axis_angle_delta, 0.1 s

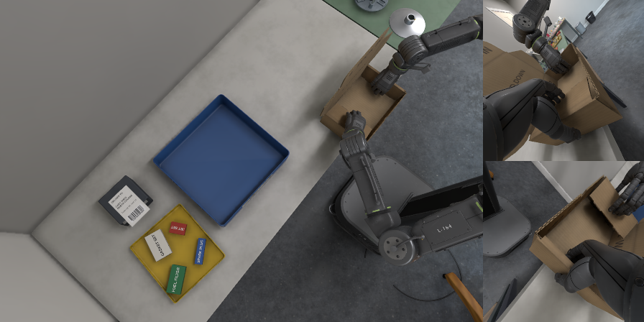R 420 -94 863, 5 -36 -93, -2 93 -36, 6, tips 14 32 102, 18 50 104, 3 51 103, -10 51 101, -23 52 91. L 417 141 902, 18 -14 -97, -21 96 -17, 63, tips 13 -3 105, 18 -79 105, 3 -77 105, -10 -77 102, -23 -78 91. Base. Camera 438 705 1986, 17 -20 -96, -76 -65 1

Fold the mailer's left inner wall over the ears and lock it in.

right position: 0.1 -0.2 -1.2; rotation: -1.00 0.06 -0.04 2.8; gripper: 0.0; thumb: 0.2 2.6 -1.3; index: -0.1 -1.4 -0.4; middle: 0.0 -0.3 -0.1; ring: 0.0 0.0 0.0; little: 0.1 0.0 0.1
left position: 0.3 0.2 -0.5; rotation: 0.81 0.20 -0.56 2.7; gripper: 6.2; thumb: 0.0 0.0 0.0; index: 0.0 0.2 0.1; middle: 0.0 0.0 0.0; ring: 0.0 0.0 0.0; little: 0.0 0.0 0.0
